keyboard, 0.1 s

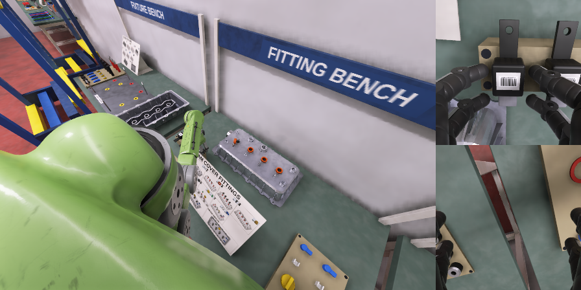R 461 638 -286, 0 100 0, -45 0 89, 126, tips 18 -74 147, 18 74 147, -18 74 147, -18 -74 147. L -114 729 516, 0 100 0, -70 0 71, 41, tips 19 29 147, 18 -29 147, -18 -29 147, -18 29 146. Base. Head 38 53. Camera 806, 0 80 60, 100 0 0

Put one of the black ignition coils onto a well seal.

L> f2
